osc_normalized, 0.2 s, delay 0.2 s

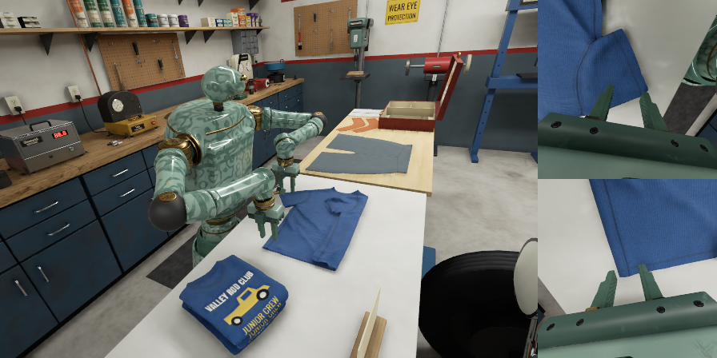R 424 -202 46, 3 0 -100, 100 1 3, 37. L 342 114 45, 0 0 -100, -100 -1 0, 43. Base. Camera 822 -821 631, -46 76 -45, 87 48 -8

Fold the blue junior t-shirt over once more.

[-0.004, -0.002, -0.008, 0.002, -0.005, 0.000, 0.33, -0.003, -0.002, -0.009, 0.000, 0.000, 0.000, 0.22, 0.000, 0.000, 0.000]
